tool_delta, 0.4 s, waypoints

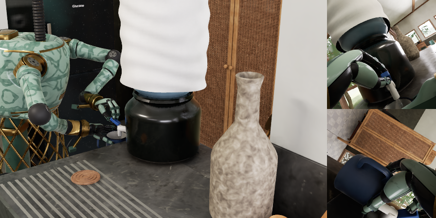R -180 737 1708, 92 34 -19, 21 -3 98, 73, tips 13 -7 104, 18 79 106, 4 80 106. L -185 653 1695, 42 61 -68, -60 74 29, 8, tips 12 -30 104, 18 -50 105, 4 -51 105. Camera 735, 0 34 94, 100 -1 0

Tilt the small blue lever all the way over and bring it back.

R500500500500500500484t499524503i499481500m500487499 L499485501469500485492t503487496i500508498m500507498
